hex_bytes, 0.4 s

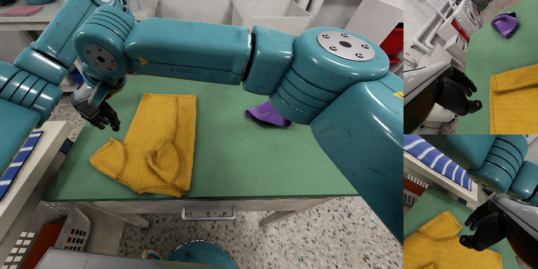R -232 288 249, -1 100 0, -95 -1 31, 22, tips 15 28 124, 21 65 126, 4 65 125. L -154 283 517, -1 100 0, -85 -1 -52, 20, tips 15 -29 124, 21 -64 126, 4 -64 126. Base. Head 6 53. Camera 1257, 0 80 61, 100 0 0

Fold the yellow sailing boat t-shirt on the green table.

800800800800800800C49800800800800800800800800800800800800800800800C988008008008008008008008008007F3C1E895800800
